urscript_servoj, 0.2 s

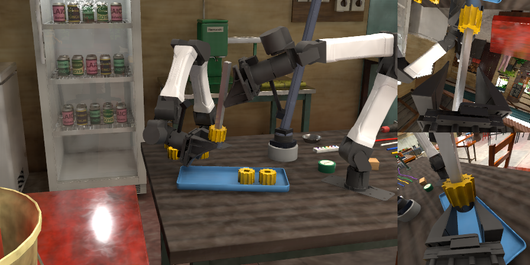R joints 21 21 122 22 14 109, 318 -16 102, -28 93 -24, 96 27 -6, 37. L joints 39 -21 116 20 69 -4, 309 24 231, 44 -81 -39, 86 50 -8, 62. Camera 1231 821 509, -68 -68 -29, -71 71 0
servoj([0.3598, 0.3590, 2.1375, 0.3819, 0.2528, 1.9067]) # right
rq_move(128) # right
servoj([0.6833, -0.3747, 2.0309, 0.3490, 1.2108, -0.0773]) # left
rq_move(46) # left

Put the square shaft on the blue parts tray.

rq_move(162) # right
servoj([0.6049, -0.3122, 1.8574, 0.5275, 1.0437, -0.2105]) # left
